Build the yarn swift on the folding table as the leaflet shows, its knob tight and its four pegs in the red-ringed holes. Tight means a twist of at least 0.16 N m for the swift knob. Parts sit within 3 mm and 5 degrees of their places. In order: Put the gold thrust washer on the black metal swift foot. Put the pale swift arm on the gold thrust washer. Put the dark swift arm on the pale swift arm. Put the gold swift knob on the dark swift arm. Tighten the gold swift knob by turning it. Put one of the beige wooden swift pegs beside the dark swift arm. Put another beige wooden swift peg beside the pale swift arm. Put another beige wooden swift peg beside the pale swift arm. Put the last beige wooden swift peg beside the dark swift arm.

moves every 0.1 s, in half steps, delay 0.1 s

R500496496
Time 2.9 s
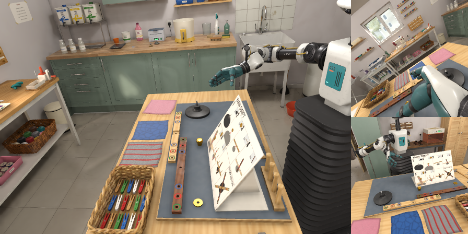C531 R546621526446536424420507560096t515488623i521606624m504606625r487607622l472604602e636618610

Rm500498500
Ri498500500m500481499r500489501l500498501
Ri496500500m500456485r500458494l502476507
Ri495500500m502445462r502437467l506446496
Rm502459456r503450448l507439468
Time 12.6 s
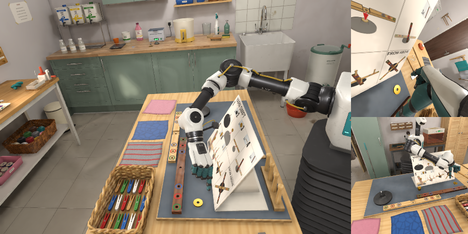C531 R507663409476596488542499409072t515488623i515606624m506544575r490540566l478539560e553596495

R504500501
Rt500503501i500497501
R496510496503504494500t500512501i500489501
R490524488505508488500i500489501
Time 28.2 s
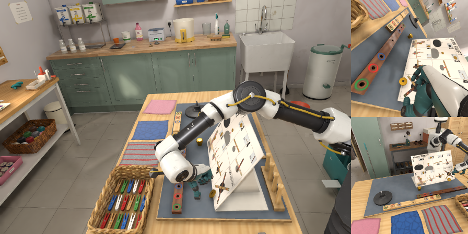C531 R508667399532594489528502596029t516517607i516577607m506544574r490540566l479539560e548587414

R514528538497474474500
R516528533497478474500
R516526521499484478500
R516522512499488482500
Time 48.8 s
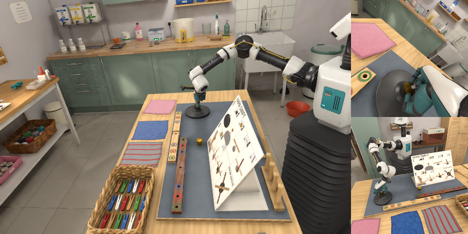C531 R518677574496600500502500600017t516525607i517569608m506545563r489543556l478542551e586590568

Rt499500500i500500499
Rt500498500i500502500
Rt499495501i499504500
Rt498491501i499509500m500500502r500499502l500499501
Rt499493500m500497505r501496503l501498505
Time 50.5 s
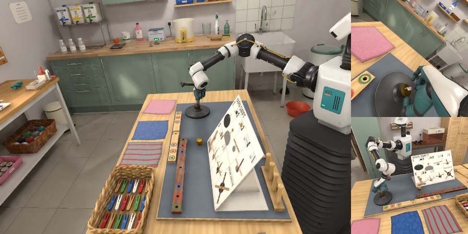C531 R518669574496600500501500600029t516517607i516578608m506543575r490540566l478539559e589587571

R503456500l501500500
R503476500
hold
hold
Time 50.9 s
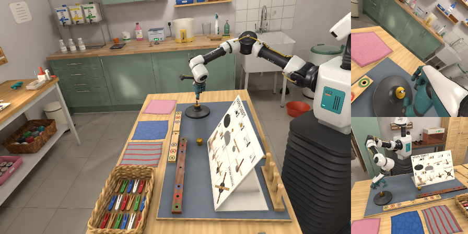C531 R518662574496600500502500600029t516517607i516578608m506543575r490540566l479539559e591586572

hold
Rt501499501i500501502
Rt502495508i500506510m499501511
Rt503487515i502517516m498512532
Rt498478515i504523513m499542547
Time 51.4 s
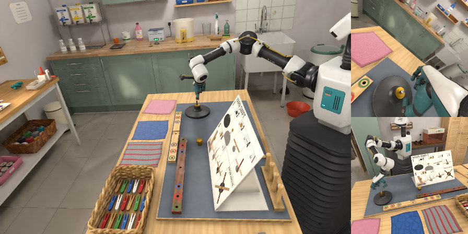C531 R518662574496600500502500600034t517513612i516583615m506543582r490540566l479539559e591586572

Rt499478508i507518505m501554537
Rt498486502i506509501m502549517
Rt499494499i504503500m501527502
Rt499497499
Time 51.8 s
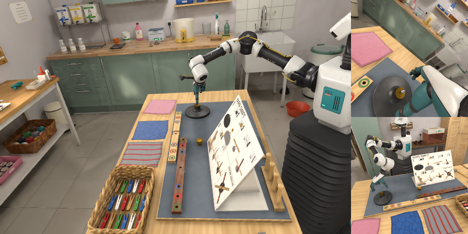C531 R518662574496600500502500600096t516490624i523605624m506600626r490540566l479539559e591586572

Rm500504499
hold
hold
R497490489501490504500t500504501i500498501m500497500
R491484480503480508500t500518502i500488501m500487500
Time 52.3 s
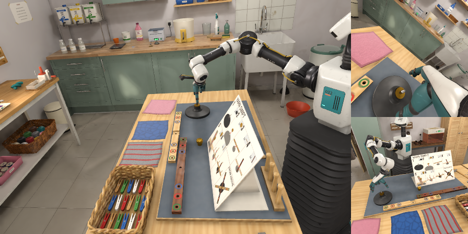C531 R518662574496600500501500600096t515488623i524606624m506606625r490540566l479539559e591586572

R487480470506472511500
R486482466507468513500t500513500i500489500m500488500
R483482463507466513500t500511499i500490499m500488500
R480484460507466513500t500506500i500489500m500488500
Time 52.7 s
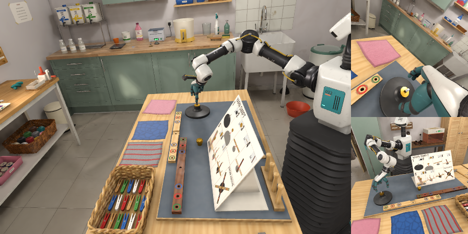C531 R514659568488599502482495598071t515506624i524591626m506592625r490540566l479539559e593585573

R479488459507464513500t500504500i500499500m500497500
R477490458509464511500t500511500i500498501m500498500r500500499l500500499
R476496459509464511500t500503500i500495500m500496500r500500501l500500501
R473500459508464508500t500501500i500496500r500500501l500500501
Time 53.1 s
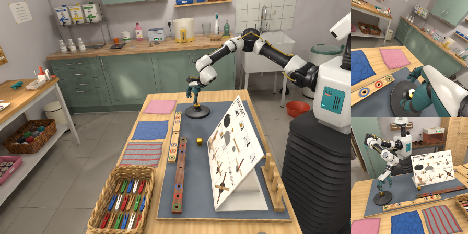C531 R508657560479598504457487589052t515517624i524583626m506583625r490540566l479539559e593582572

R472504458508464506500i500496499
R472508458507462501500t500507499i500498499m500497499r500500499l500500499
R470512456507462499500t501517498i499493500m500494499r500500497l500500497
R469514458507462499500t500498500i500500501m500500501r500500499l500500499
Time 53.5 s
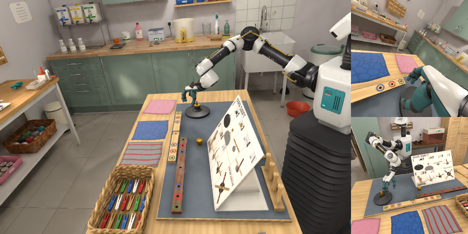C531 R503659552476597504438482577046t515518624i524579625m506579625r490540566l479539559e591579568

R469516458506462500500m500502501r500500501l500500501
R470516456506462500500
R470516456506462497500
R467516456506462494500t500499500i500500499
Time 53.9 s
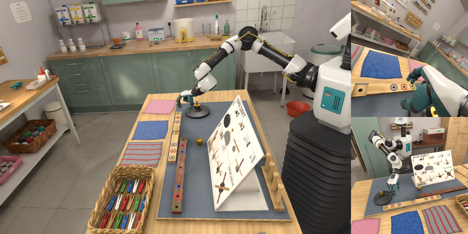C531 R497663544477597502420480557050t515515624i524579626m506579625r490540566l478539560e587577561

R467516456504464490500
R467516456504466487500
R467514456501466484500
R467512456500466483500
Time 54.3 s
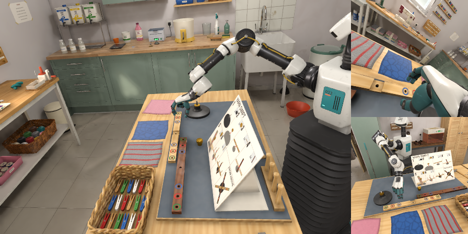C531 R490667535484599501408485535050t515514624i524579625m506579625r490540566l478539560e582578553

R470510459500468483500
R472508463501472484500
R479510470500478486500
R487510479499484490500
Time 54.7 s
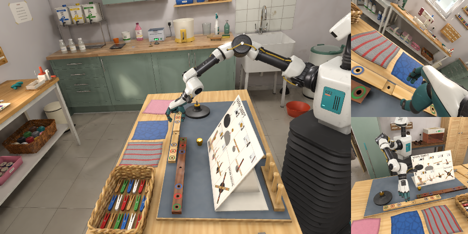C531 R484670527497600501401496515050t515514624i524579625m506579625r490540566l478539560e576583547

R496506490497490494500
hold
hold
hold
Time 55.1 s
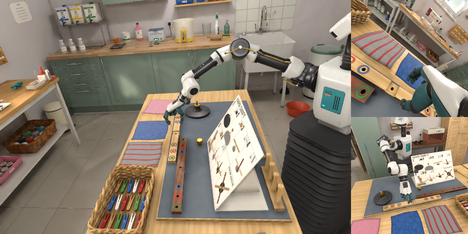C531 R483672525501600500400501509050t515514624i524579625m506579625r490540566l478539560e574586546

hold
R506518497501500501500
R507542499
R507552499
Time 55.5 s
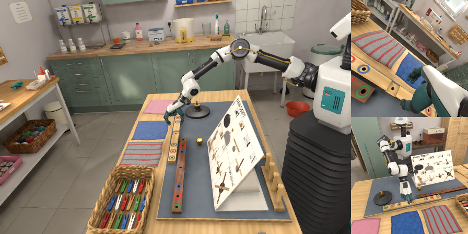C531 R483676525500600500400500509050t515514624i524579625m506579625r490540566l478539560e573587545

R506542500t500505500i500495500m500495500
R506530500
R506520500t500505500m500495500
R504510499t500504500i500496500m500495500
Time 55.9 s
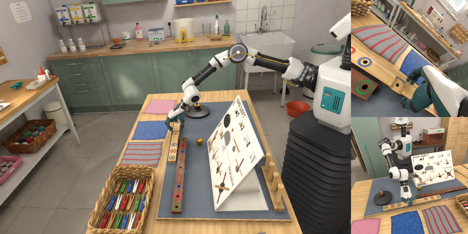C531 R483683525500600500400500509042t515518624i524575625m506575625r490540566l478539560e572590544

Rt500504500i500496500m500495500
Ri500496500m500495500
Rt500504500i500496500m500499500
Rt500501500i500496500
Rt501515497i499494499m500492497r500500498l501500499
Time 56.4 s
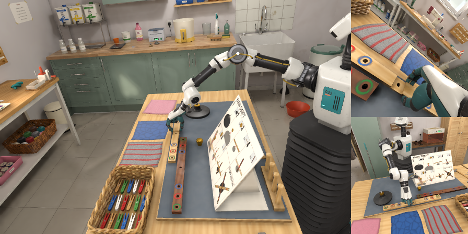C531 R483684525500600500400500509034t515522624i524570625m506571626r490540566l478539560e571591543

Rt503532489i498486496m500483493r500500497l501500497
Rt505544480i497479493m499477490
Rt505542481i498479493r500500497l501500497
Rt505542480i498478492m499476490r500500497l501500497
Rr500500497
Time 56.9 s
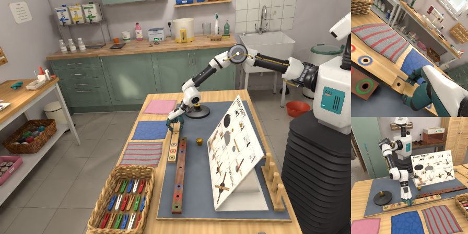C531 R483684525500600500400500509029t515525624i523570625m506570625r490540563l479539557e571591543

R504490499r500500497l500500498
R504480499r500500497l500500498
R506470497
R504464499r500501498l500501498
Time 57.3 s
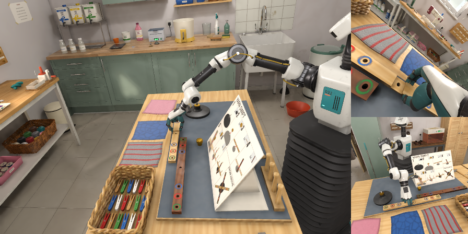C531 R483684525500600500400500509029t516525624i524569625m507569625r491540559l479539554e571591543

R507462501
R508462506500502500500
R516460518499506501500r499501499l500501499
R526456534497510500500
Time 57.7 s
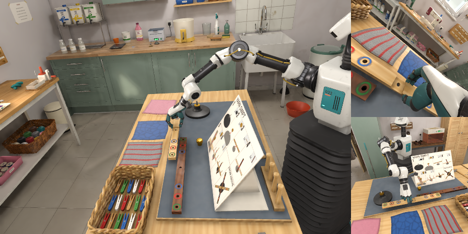C531 R484677526500600500401500510029t516525624i524569625m507569625r491541557l479540552e574587547

R537450554497512500500
R544442566497514500500r500502499l500501500
R544434569496516501500
R538426561497516500500
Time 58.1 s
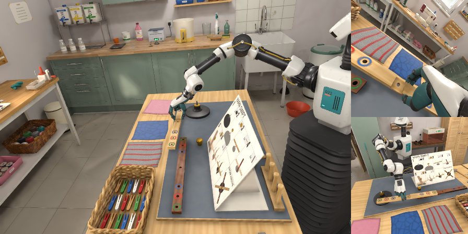C531 R490667537499600498402499519029t516525624i524569625m507569625r490542556l478541551e584583561

R530428549497514500500
R518436535499510499500
R511454523499506499500
R507474510
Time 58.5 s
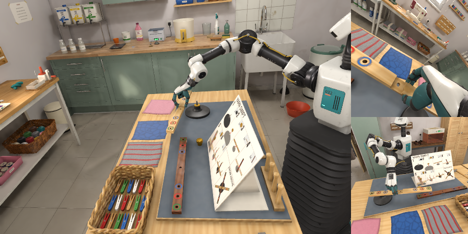C531 R494656546498600496404500527029t516525624i524569625m507569625r490543556l478542551e590583569

hold
hold
B500500499
B499503489
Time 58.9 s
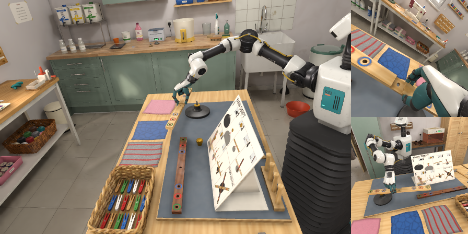C531 R495653547499600496404500528029t516525624i524569625m507569625r490543556l478542551e591583570

B497508472
B495513455
B494515445
B493516444
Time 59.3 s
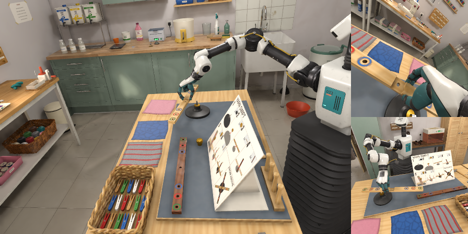C531 R508653565498600496408500539029t516525624i524569625m507569625r490543556l478542551e607583577

B494513453
B496509468
hold
hold
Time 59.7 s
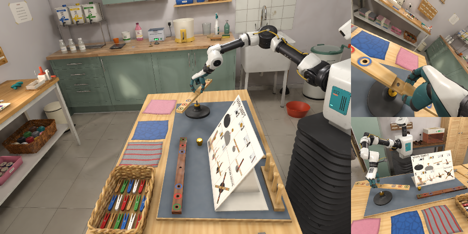C531 R521653579498600496412500548029t516525624i524569625m507569625r490543556l478542551e619583580

hold
hold
hold
hold
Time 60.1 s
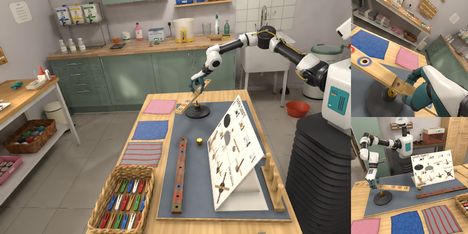C531 R520654579498600496412500548029t516525624i524569625m507569625r490543556l478542551e619583580

hold
hold
hold
hold
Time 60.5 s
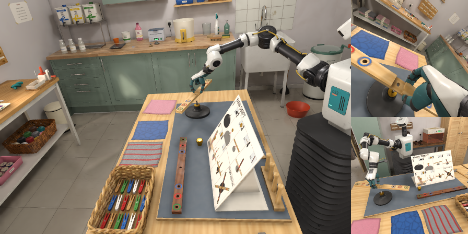C531 R520653579498600496412500548029t516525624i524569625m507569625r490543556l478542551e619583580

hold
R508510503502502501500
R509526508502506501500
R511534509502506501500
R509526508503504499500
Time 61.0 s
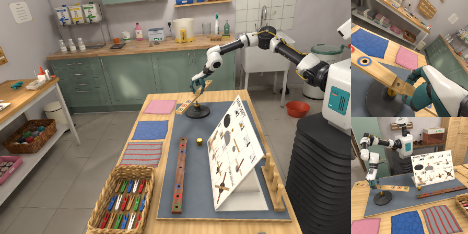C531 R521656580498600497413500549029t516525624i524569625m507569625r490543556l478542551e619584581

R508514503
R506502499500502500500
R504496498
hold
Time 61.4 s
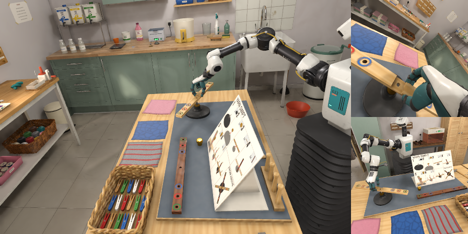C531 R521660581498600498414499551029t516525624i524569625m507569625r490543556l478542551e619585581

hold
R503498499
R503502499
R503504499
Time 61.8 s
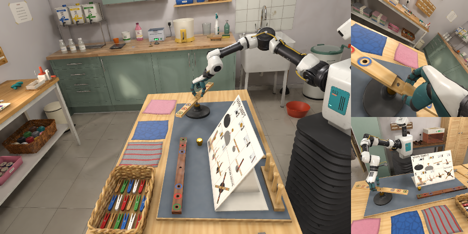C531 R521661581498600498414499551029t516525624i524569625m507569625r490543556l478542551e618586581

R504504498499500502500
R504504498t506542480
R504506498
R504506498
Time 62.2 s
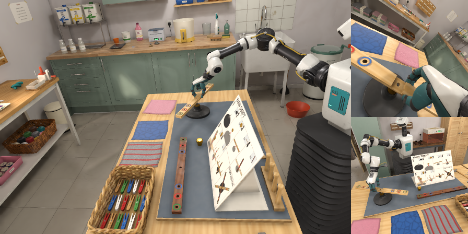C531 R521662581498600497414499551029t516525624i524569625m507569625r490543556l478542551e618586581

R504506498
R504506498
R504506498
R503504499
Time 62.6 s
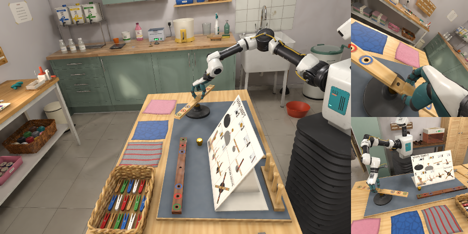C531 R521665581498600497414499551029t517525624i524569625m507569625r490543556l478542551e618587581

R500504500
R501504498
R502502497
R505500496
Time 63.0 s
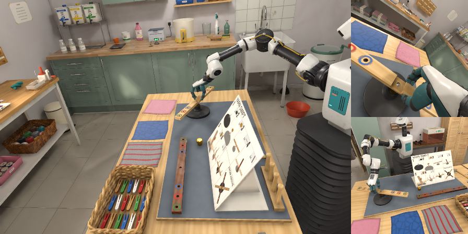C531 R521667581498600497414499551029t517525624i524569625m507569625r490543556l478542551e617587580

R508500495
R508500498
R504500500
R502500501
